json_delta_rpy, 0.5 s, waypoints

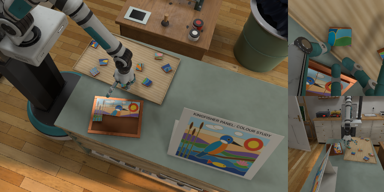R 589 8 57, 0 0 -100, 99 -16 0, 29, tips 0 -28 146, 112 -36 129, 12 16 147, -12 16 147, -112 -36 129. Base. Camera 842 -515 1113, -11 42 -90, 94 34 4

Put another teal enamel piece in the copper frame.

{"arm": {"position": {"x": -3.7, "y": 6.3, "z": -2.0}, "rotation": {"roll": 0.0, "pitch": -0.3, "yaw": 33.4}, "grip": 0.19, "thumb": {"thumb_x": 0.0, "thumb_y": 0.3, "thumb_z": 0.7}, "index": {"index_x": -0.1, "index_y": 0.0, "index_z": 0.1}, "middle": {"middle_x": 0.1, "middle_y": 1.1, "middle_z": 0.3}, "ring": {"ring_x": -0.1, "ring_y": 0.4, "ring_z": 0.2}}, "base": {"forward": 0.0, "left": -0.2, "turn_left": 0.0}}
